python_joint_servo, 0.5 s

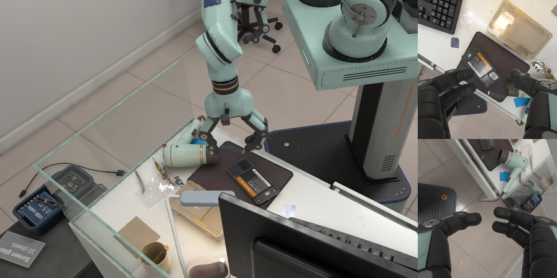R joints -72 31 -30 140 16 2 21, 379 79 225, 30 29 -91, 94 3 33, 20, tips 0 -22 158, 15 20 160, -15 20 160. L joints -36 61 -85 123 45 52 82, 438 442 148, -5 14 -99, 99 -12 -7, 65, tips 0 55 177, 15 -33 161, -15 -33 161. Torso joints 534. Camera 476 1134 886, 3 -71 -71, -99 7 -11
right.servo_j([-1.259, 0.533, -0.530, 2.446, 0.287, 0.042, 0.369])
right.gripper.move(0.020)
right.move_thumb(0.000, -0.022, 0.158)
right.move_index(0.015, 0.020, 0.160)
right.move_middle(-0.015, 0.020, 0.160)
left.servo_j([-0.621, 1.068, -1.489, 2.144, 0.777, 0.901, 1.435])
left.gripper.move(0.065)
left.move_thumb(0.000, 0.055, 0.177)
left.move_index(0.015, -0.033, 0.161)
left.move_middle(-0.015, -0.033, 0.161)
torso.move(0.534)

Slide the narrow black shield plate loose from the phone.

right.move_index(0.015, 0.021, 0.159)
left.servo_j([-0.515, 1.040, -1.473, 2.212, 0.917, 0.898, 1.476])
left.gripper.move(0.033)
left.move_thumb(0.000, 0.035, 0.159)
left.move_index(0.015, -0.019, 0.160)
left.move_middle(-0.015, -0.019, 0.160)
